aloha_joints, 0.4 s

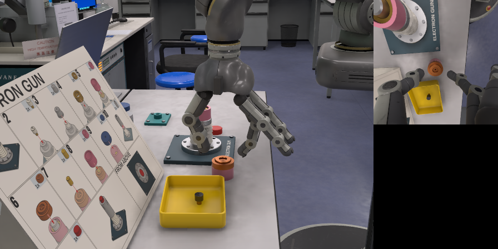R joints -42 50 41 79 -55 75 -116, 311 598 71, 0 0 -100, -100 -5 0, 55, tips 0 -40 176, 30 124 157, 0 38 178, -30 124 157. Torso joints 738. Camera 109 1430 427, 30 -89 -34, -95 -31 -2
[-0.741, 0.867, 0.709, 1.374, -0.956, 1.313, -2.027, 0.36, 0.000, -0.040, 0.176, 0.030, 0.124, 0.157, 0.000, 0.038, 0.178, -0.030, 0.124, 0.157, 0.738]

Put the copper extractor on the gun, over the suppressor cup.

[-0.747, 0.905, 0.695, 1.385, -0.963, 1.259, -1.994, 0.36, 0.000, -0.040, 0.176, 0.030, 0.124, 0.157, 0.000, 0.038, 0.178, -0.030, 0.125, 0.157, 0.738]
